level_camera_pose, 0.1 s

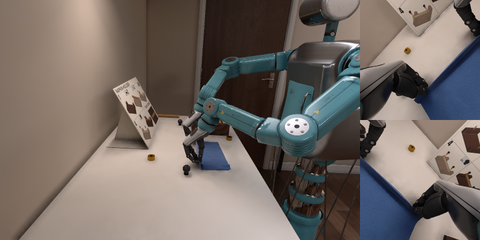R 87 410 1008, 26 97 0, -96 26 -6, 0, tips 15 37 125, 22 48 125, 4 47 125. L 86 410 801, 26 97 0, 96 -26 -8, 0, tips 15 -38 125, 24 -48 125, 5 -47 126. Base. Camera 436, 1 30 95, 100 -4 0
R522602502526597500404526494000t500500500i500500500m500500500 L521602450526597500596474492000t500500500i500500500m500500500 B500500500

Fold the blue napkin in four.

Rt502520493i498492497m501496497 L522602450526597500596474492000t501481493i496510496m500505497
